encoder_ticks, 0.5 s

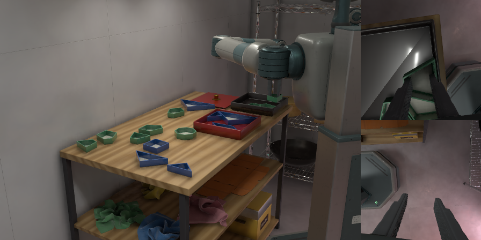R joints 126 65 -110 133 -70 89 32, 421 -320 227, 0 1 -100, 55 -84 0, 52. L joints 90 11 -95 89 -90 85 33, 603 -36 74, 0 0 -100, -70 -71 0, 35. Torso joints 628. Base. Camera -1235 878 637, 92 -21 -33, -22 -97 -1
3481,2782,800,3558,1248,3066,2414,52,3073,2169,972,3056,1025,3020,2426,35,628,0,0,2048

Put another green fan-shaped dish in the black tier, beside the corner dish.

3481,2782,800,3558,1248,3066,2414,52,3064,2169,967,3061,1016,3013,2432,42,628,0,0,2048
